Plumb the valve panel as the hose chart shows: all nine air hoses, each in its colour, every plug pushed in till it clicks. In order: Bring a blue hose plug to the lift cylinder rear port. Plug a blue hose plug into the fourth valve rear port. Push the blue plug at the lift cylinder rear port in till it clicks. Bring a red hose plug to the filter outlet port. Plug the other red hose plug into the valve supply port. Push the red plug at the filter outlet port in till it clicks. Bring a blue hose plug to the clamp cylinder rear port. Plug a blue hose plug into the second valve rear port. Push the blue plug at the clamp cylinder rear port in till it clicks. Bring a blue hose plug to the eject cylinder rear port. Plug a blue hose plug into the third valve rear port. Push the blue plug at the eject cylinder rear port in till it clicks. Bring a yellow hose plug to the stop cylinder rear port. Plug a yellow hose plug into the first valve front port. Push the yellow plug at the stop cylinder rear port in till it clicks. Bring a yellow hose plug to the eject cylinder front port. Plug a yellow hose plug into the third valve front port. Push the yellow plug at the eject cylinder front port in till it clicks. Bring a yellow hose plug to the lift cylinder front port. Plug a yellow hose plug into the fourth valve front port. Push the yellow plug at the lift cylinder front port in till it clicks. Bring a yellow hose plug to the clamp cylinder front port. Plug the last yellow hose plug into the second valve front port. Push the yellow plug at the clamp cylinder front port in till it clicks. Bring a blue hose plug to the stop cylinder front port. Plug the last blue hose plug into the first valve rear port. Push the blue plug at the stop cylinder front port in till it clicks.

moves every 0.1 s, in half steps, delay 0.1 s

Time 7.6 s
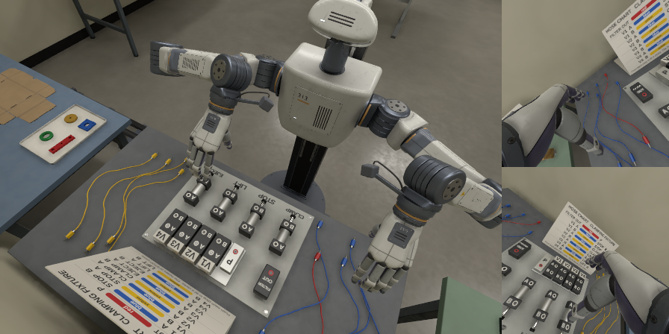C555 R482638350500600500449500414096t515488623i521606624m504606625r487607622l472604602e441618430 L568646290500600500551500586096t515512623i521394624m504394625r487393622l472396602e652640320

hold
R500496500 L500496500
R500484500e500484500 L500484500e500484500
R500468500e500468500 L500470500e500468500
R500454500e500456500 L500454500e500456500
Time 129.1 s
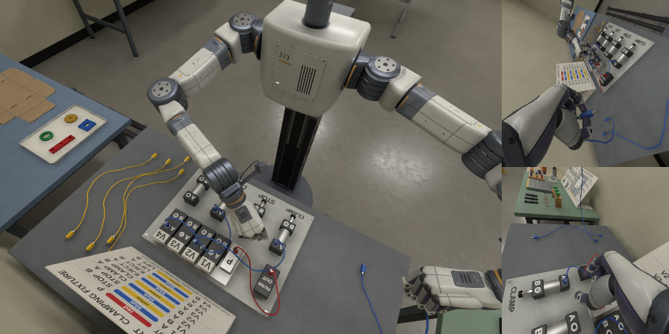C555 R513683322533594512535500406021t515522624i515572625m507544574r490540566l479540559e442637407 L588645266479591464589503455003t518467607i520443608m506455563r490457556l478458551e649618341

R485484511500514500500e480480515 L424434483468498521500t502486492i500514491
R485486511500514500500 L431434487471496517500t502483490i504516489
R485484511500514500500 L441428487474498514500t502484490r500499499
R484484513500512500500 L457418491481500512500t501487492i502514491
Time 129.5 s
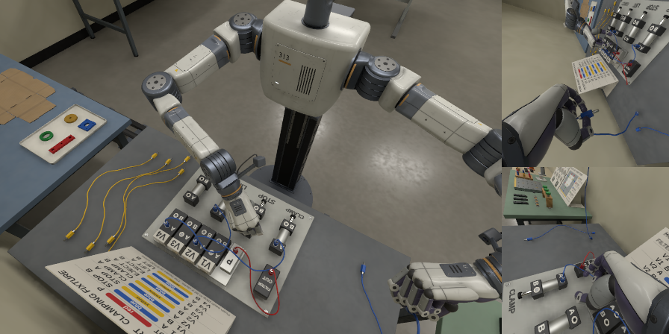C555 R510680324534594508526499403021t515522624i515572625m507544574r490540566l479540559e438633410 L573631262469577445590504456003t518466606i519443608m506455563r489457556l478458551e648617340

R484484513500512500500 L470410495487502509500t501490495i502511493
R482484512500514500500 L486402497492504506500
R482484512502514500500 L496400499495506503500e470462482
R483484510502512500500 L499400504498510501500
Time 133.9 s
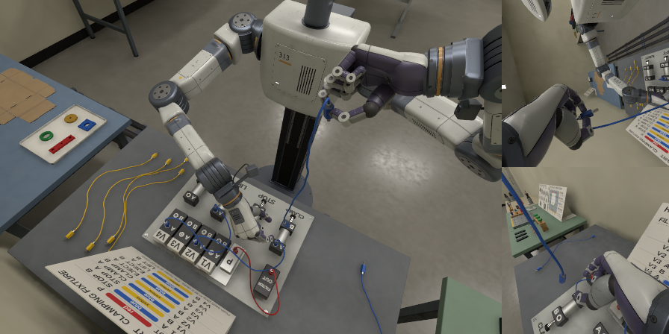C555 R518674318566575511508508401021t515522624i515572625m507544574r490540566l479540559e442641408 L530571326422557473533500406003t518466606i518443608m506455562r490456555l477458551e626600330

hold
R500500500
hold
R504498499
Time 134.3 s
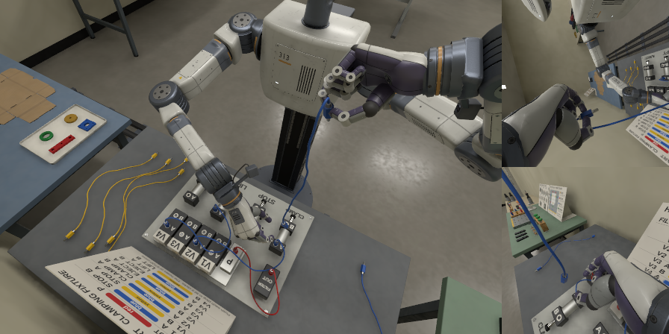C555 R518674318565575511508508401021t515522624i515572625m507544574r490540566l479540559e442641408 L530571326422557473533500406003t518466606i518443608m506455562r490456555l477458551e626600330

R508496500500498502500 Lt500491496i503512492m500500501l501500500
R515492500
R521490499499498504500 L500500500
R525488498499498504500
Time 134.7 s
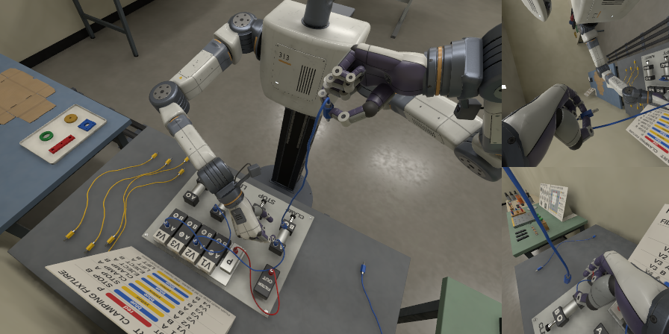C555 R519673318565575512509507401021t515522624i515572625m507544574r490540566l479540559e443640407 L530571326422557473533500406003t518466606i518443608m506455562r490456555l478458551e626600330

R527486499497498503500
R523488498497498503500
R517490498
hold
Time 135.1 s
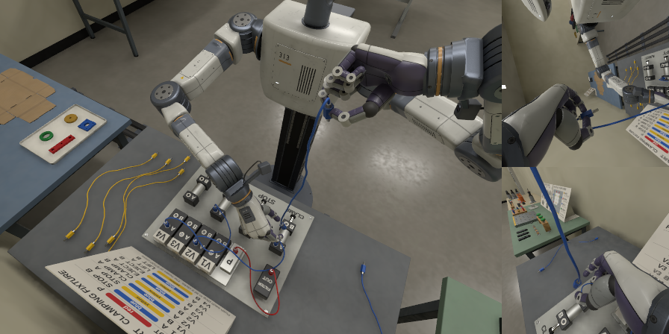C555 R525671317563577511510506401021t515522624i515572625m507544574r490540566l479540559e445638405 L530571326422557473533500406003t518466606i518443608m506455563r490456555l478458551e626600330

R502498500
hold
hold
hold
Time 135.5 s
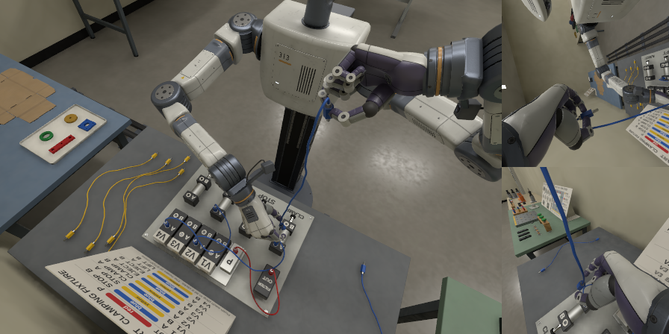C555 R526670317562577511510506401021t515522624i515572625m507544574r490540566l479540559e445638404 L530571326422557473533500406003t518466606i519443608m506455563r490456555l478458551e626600330

hold
R500500500500498500500t500505500i500496500 Lt499492496
Lt499493497i502511493
R498500500499498498500t500505500i500496500 Li502510493
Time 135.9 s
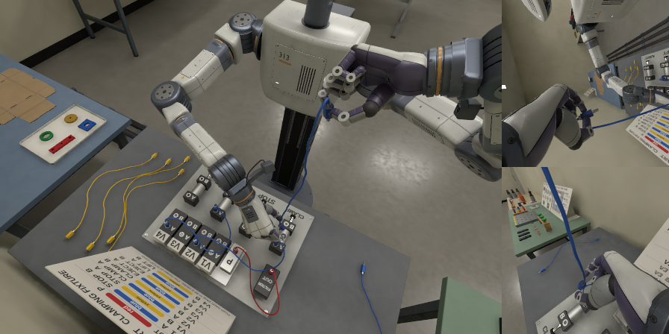C555 R526670317562577512511506401019t515523624i515571625m507544574r490540566l479540559e445638404 L530571326422557473533500406003t518466606i519443608m506455563r490456555l478458551e626600330

Rt500505500i500496500 Lt499494497
R498502501499498498500t500504500i500496500
R500500502499498498500t500504500i500495500 Li502509494
Rt500504500i500495500 Lt500494497
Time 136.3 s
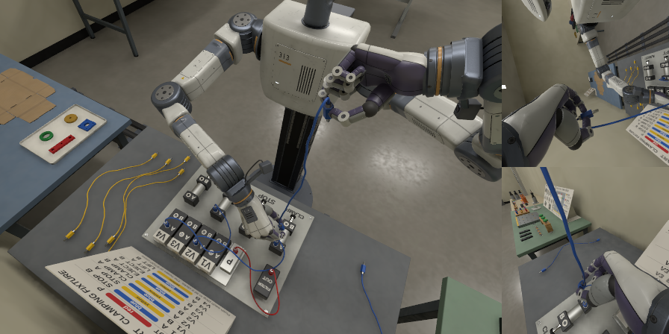C555 R525670317563577512512505401010t515530624i515566625m507544574r490540566l479540559e445638404 L530571326422557473533500406003t517467607i518443607m506455563r490456555l478458551e626600330

Rt500504500i500495500
R500500500t500505500i501495500
Rt500505500i501495500
Rt501510496i502489496m500500499r500500499l500500499
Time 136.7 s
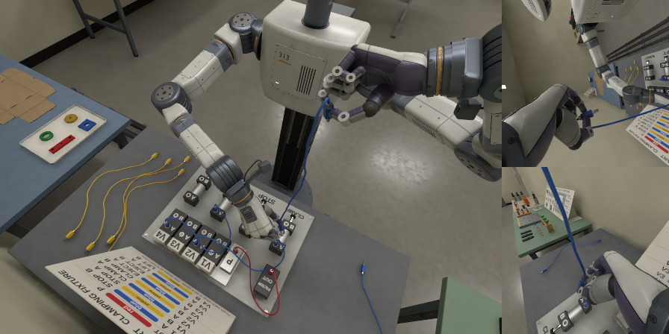C555 R525670317564576512513505401004t515534625i516561626m507544574r490540566l479540559e445639405 L530571326422557473533500406003t517467607i519443607m506455563r490456555l478458551e626600330

R498500500t502521491i503479491m500500497r500500497l500500497 L500502500
R491502502t504530486i506471485 L496510499500498500500
R481504503500498502500i506473486m500500497r500500497l500500497e487492509 L492522498500494500500
R464506505499496506500i506472486m500500497r500500497e485492511 L489542495500490498500
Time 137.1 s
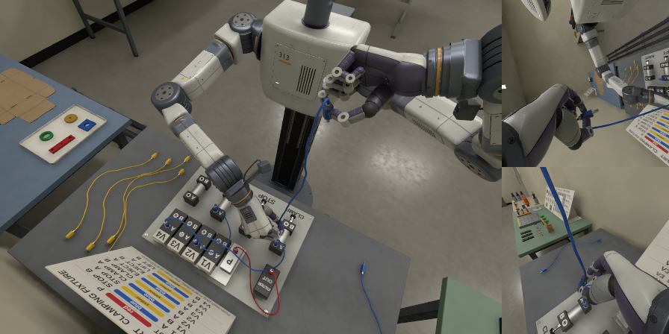C555 R525671317564576512513505401000t515536624i516558625m507544572r490540564l479540557e445639405 L530572326423557473533500406003t517467607i519443607m506455563r490456555l478458551e626600330

R445506505498496508500t504530486m500500497l501501498e479496519 L483560494500486498500
R430510509496494509500m500500497r500500497l501501498e475502527 L477578492500484498500
R420514513495492511500e472500530 L473592493502482500500
R415514511495492511500m500500497r499500497l500500498 L471598491502480500500
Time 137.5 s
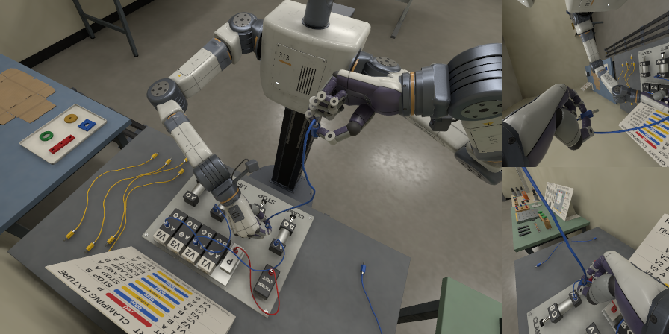C555 R514672319559580512515504401000t515536624i516558625m507544568r491540560l479540554e440638409 L527583324426558466542500409003t517467607i519443607m506455563r490456555l478458551e630605330

R413514511497492512500 L473600491500478498500
R415514511497492512500m500500497r500501498l500500498 L473596491500480498500t500492496i502511493
R415514511495492513500 L471596491500480500500t500490495i503512492
R417514512495492511500m500501498l500501499 L471596491500480500500t500491496i503511493e511522505
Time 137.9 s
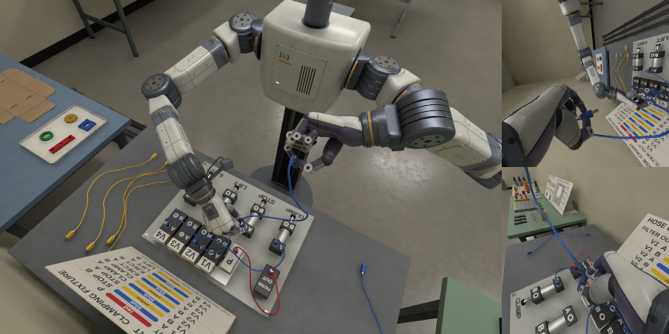C555 R496675321552585513521502402000t515536624i516558625m507544565r490540558l479541552e435638415 L521604322432559456555500416003t517467607i518443607m506455563r490456555l478458551e635612332

R415514511497492512500r499501499 L471598491500480498500t500490495i503512492e511516505
R415514511497492512500 L473596491502480499500t500488494i501513491
R415512511495492513500e482492522 L471598491502478499500t502486493i498513491
R415514511495492513500r500502499 L471598491500478500500t503485492i503516489
